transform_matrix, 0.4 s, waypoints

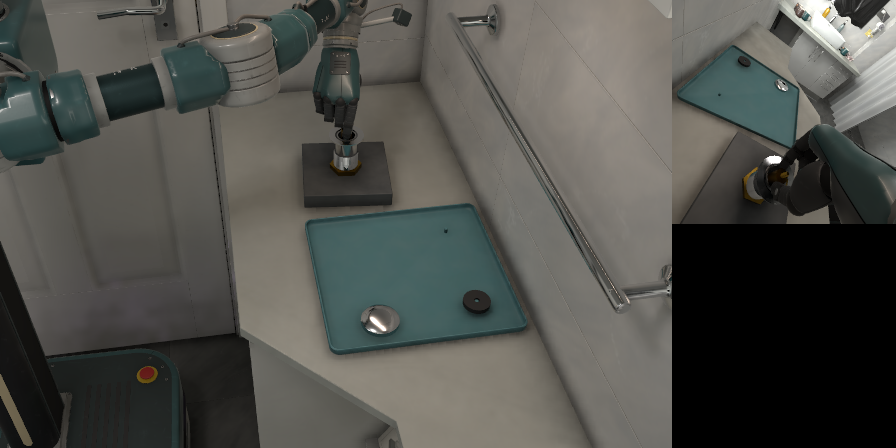R 571 69 116, 1 1 -100, -20 -98 -2, 6, tips 14 32 124, 16 61 124, 6 45 63, -10 43 56, -22 41 51. Base. Camera 378 -1001 879, 12 73 -67, 99 -15 1
matrix: 0.979 -0.204 0.006 0.571 -0.204 -0.979 0.015 0.069 0.003 -0.016 -1.000 0.116; gripper: 0.006; thumb: 0.014 0.032 0.124; index: 0.016 0.061 0.124; middle: 0.006 0.045 0.063; ring: -0.010 0.043 0.056; little: -0.022 0.041 0.051
base: 0.000 0.000 0.000

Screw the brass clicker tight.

matrix: 0.999 -0.035 -0.005 0.572 -0.035 -0.999 -0.004 0.068 -0.005 0.004 -1.000 0.116; gripper: 0.008; thumb: 0.014 0.030 0.124; index: 0.016 0.062 0.124; little: -0.021 0.041 0.051
